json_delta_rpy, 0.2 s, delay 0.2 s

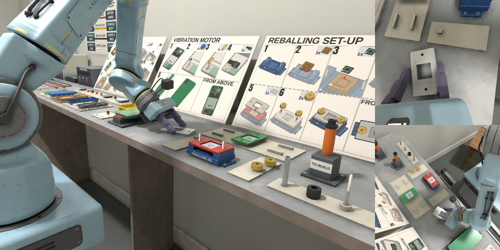R 452 14 16, 26 -69 -67, -93 -36 0, 55. Camera -29 -548 237, 66 70 -27, 73 -69 2

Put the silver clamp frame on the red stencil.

{}
